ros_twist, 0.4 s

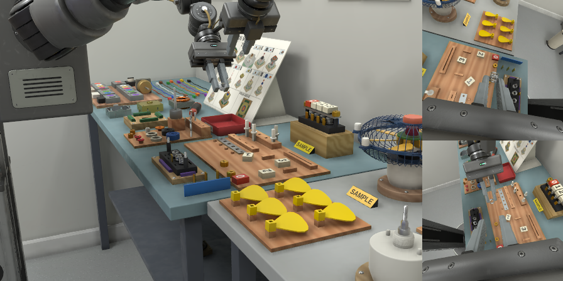R 460 -123 1154, 0 70 -71, 100 0 0, 27. L 457 2 1050, 0 -68 -73, -100 -7 7, 16. Base. Camera 69 -1175 1274, 28 92 -28, 95 -30 -3

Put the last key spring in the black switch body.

right_twist: {linear: {x: 0.002, y: 0.100, z: -0.100}, angular: {x: 0.00, y: 0.00, z: 0.00}}
right_gripper: {position: 0.027}
left_twist: {linear: {x: 0.006, y: -0.020, z: 0.009}, angular: {x: -0.07, y: -0.11, z: -0.13}}
left_gripper: {position: 0.000}
cmd_vel: {linear: {x: 0.000, y: 0.000}, angular: {z: 0.000}}
